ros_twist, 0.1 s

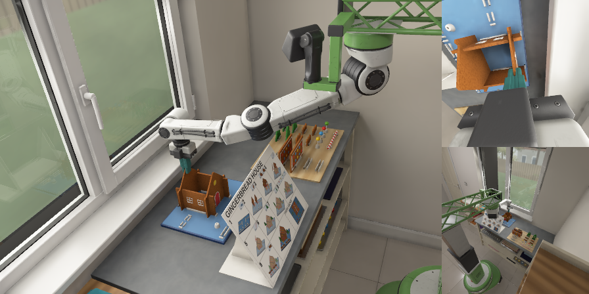R 950 195 165, 0 0 -100, 100 1 0, 3. Base. Camera 130 1259 1052, 45 -73 -52, -88 -46 -11

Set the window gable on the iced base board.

twist: {linear: {x: 0.000, y: 0.000, z: 0.000}, angular: {x: 0.00, y: 0.00, z: 0.00}}
gripper: {position: 0.000}
cmd_vel: {linear: {x: 0.000, y: 0.000}, angular: {z: 0.00}}
